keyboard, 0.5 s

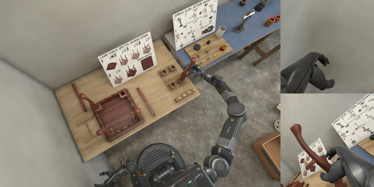R 346 1022 505, -98 15 -13, -16 -20 97, 51, tips 15 14 125, 24 80 126, 6 80 125, -10 40 66, -22 39 60. L -262 1098 -221, -90 43 -8, 21 58 79, 54, tips 15 -12 125, 24 -81 126, 6 -82 126, -10 -40 66, -21 -39 60. Base. Camera 1181, 0 95 31, 100 0 0

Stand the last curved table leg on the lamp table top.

R> a2 f1 s1 x41 thumb 0 19 0 index 0 -17 0 middle 0 -22 0
